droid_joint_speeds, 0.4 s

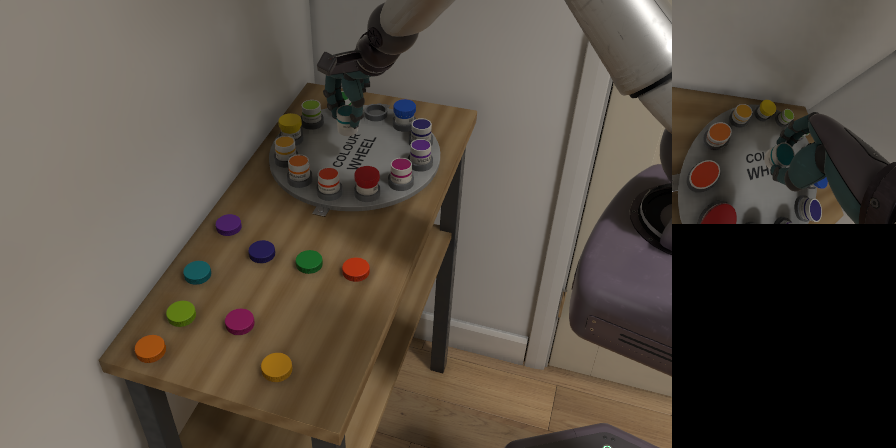R joints 3 47 -13 92 7 5 8, 645 -135 108, 0 0 -100, 92 -40 0, 29, tips 15 24 124, 24 68 125, 6 69 125, -10 42 56, -22 42 51. Torso joints 703. Base. Camera 11 785 848, 44 -60 -66, -83 -56 -4

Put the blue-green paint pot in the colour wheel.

[0.39, 0.27, 0.04, -0.52, 0.01, 0.25, -0.05, 0.85, 0.000, 0.000, 0.000, 0.000, 0.000, 0.000, 0.000, 0.000, 0.000, 0.000, 0.000, 0.000, 0.000, 0.000, 0.000, 0.000, 0.000, 0.000, 0.000]
